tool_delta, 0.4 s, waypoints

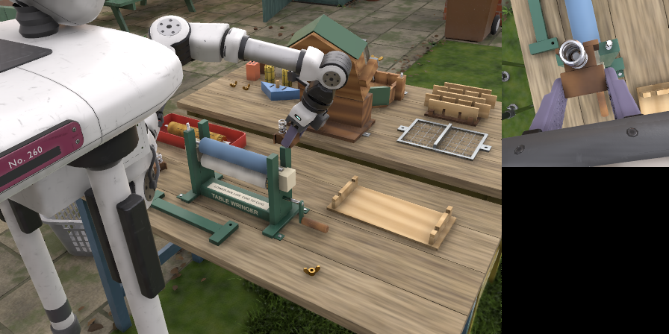R 67 575 1038, -40 87 29, 60 0 80, 43. Base. Camera 1636, -3 53 85, 100 6 0

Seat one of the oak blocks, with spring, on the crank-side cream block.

R514505510500501498490 B500500500
